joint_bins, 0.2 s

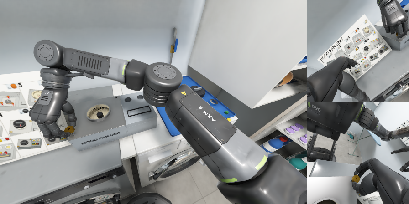R joints 109 -11 -87 50 136 -94 -84, 418 160 133, 0 0 -100, -87 49 1, 19, tips 16 31 124, 24 65 125, 6 64 125, -10 42 56, -22 42 51. L joints 125 100 -74 124 97 -92 20, 331 422 204, 0 0 -100, -100 9 0, 96, tips 15 12 123, 21 -106 124, 4 -106 125, -13 -107 122, -28 -104 102. Torso joints 202. Base. Head -20 35. Camera 143 -26 443, 68 -28 -67, -34 -94 5

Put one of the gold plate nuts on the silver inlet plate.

126 128 127 129 126 129 128 10 128 128 128 128 128 128 128 128 128 128 128 128 128 128 128 128 128 128 128 128 128 128 255 128 128 128 128 128 128 128 128 128 128 128 128 128 128 128 128 128 128 128 128 128
